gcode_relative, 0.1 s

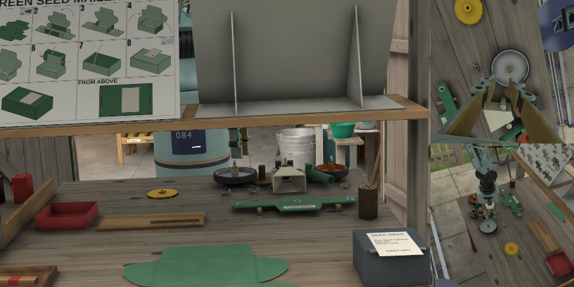R 599 182 966, 2 1 -100, -92 40 -1, 34. Camera 2398 171 1363, -98 -3 -21, -2 100 -5

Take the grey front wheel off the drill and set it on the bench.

G91 G1 X-7.3 Y-4.5 Z-2.5 A-0.1 B-0.1 C-0.8 S33.9
